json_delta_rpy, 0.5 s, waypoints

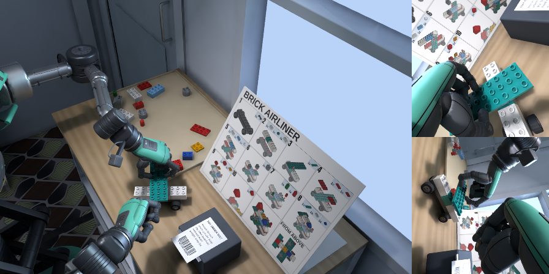R 535 -114 963, 61 35 -71, -14 93 34, 0, tips 21 44 80, 17 48 125, 6 44 75, -10 40 66, -22 39 60. L 531 65 904, -2 1 -100, -100 -2 2, 19, tips 16 -23 107, 17 -70 107, 6 -45 63, -10 -43 56, -22 -42 51. Base. Camera 622 -628 1717, 4 72 -69, 100 -6 0

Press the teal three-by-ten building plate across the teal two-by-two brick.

{"right": {"position": {"x": -0.2, "y": 0.3, "z": 0.8}, "rotation": {"roll": 0.0, "pitch": -0.1, "yaw": 0.0}, "thumb": {"thumb_x": -0.2, "thumb_y": 0.4, "thumb_z": -0.4}, "index": {"index_x": -0.4, "index_y": -0.3, "index_z": 0.1}, "middle": {"middle_x": 0.0, "middle_y": 0.0, "middle_z": -0.1}, "ring": {"ring_x": 0.0, "ring_y": 0.0, "ring_z": -0.1}, "little": {"little_x": 0.0, "little_y": 0.0, "little_z": -0.1}}, "left": {"position": {"x": 3.8, "y": -24.6, "z": -9.4}, "rotation": {"roll": -0.1, "pitch": -0.2, "yaw": -3.0}, "grip": 0.04, "thumb": {"thumb_x": 1.4, "thumb_y": -9.7, "thumb_z": -3.2}, "index": {"index_x": 1.2, "index_y": 8.6, "index_z": -2.9}, "middle": {"middle_x": 0.0, "middle_y": -0.1, "middle_z": 0.0}, "ring": {"ring_x": -0.2, "ring_y": -0.2, "ring_z": -0.2}, "little": {"little_x": 0.4, "little_y": 0.0, "little_z": -0.1}}, "base": {"forward": 0.1, "left": -0.2, "turn_left": 0.0}}
